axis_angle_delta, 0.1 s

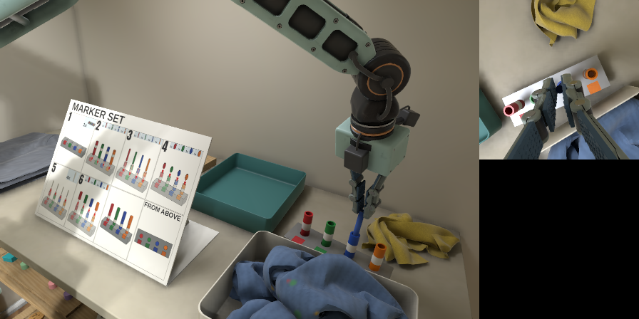R 553 -476 167, 32 -10 -94, -33 -94 -1, 10. Base. Camera -10 -490 494, 80 41 -44, 49 -87 6

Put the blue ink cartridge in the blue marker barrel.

position: 0.0 0.0 -3.2; rotation: -0.15 -0.91 -0.39 0.1; gripper: 0.7
base: 0.0 0.0 0.0
